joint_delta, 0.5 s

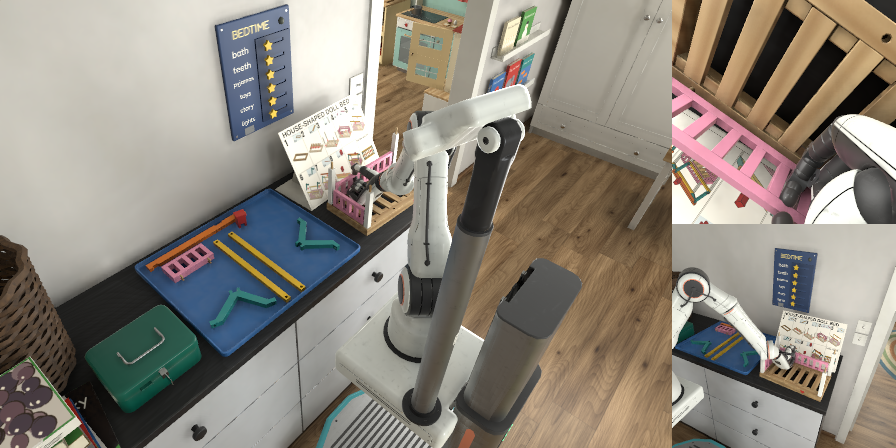R joints 47 27 118 101 34 29, 621 -404 100, 99 -14 -3, -4 -7 -100, 0, tips 24 53 154, 26 81 156, 9 64 89, -15 61 80, -31 59 73. Torso joints 571. Base. Camera -237 675 1086, 49 -57 -67, -75 -66 2

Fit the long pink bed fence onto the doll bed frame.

R483487467293421759500t500510495i502489494m500500500r500500499l501500500 B500500500
